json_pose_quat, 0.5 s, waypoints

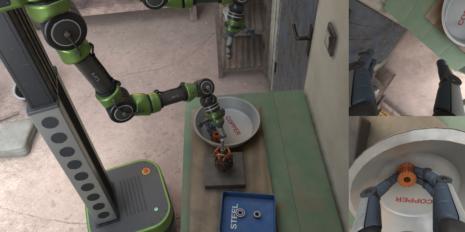R 506 -221 38, 0 0 -100, -28 96 0, 29, tips 0 -25 145, 12 21 147, -12 23 147. L 734 41 255, 27 -6 -96, -94 -25 -24, 126, tips 0 75 145, 12 -74 147, -12 -74 147. Base. Camera 226 -1173 1232, 9 69 -72, 95 -26 -14
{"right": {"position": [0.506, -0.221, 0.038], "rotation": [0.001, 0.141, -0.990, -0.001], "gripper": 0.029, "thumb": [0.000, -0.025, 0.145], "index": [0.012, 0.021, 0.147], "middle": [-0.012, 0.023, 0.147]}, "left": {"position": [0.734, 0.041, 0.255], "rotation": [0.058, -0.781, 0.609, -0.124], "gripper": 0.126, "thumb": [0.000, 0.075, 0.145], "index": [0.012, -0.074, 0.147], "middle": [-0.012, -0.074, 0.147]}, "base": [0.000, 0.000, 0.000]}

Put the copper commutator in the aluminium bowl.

{"right": {"position": [0.505, -0.221, 0.037], "gripper": 0.043, "thumb": [0.000, -0.032, 0.145], "index": [0.012, 0.029, 0.147], "middle": [-0.012, 0.029, 0.147]}}
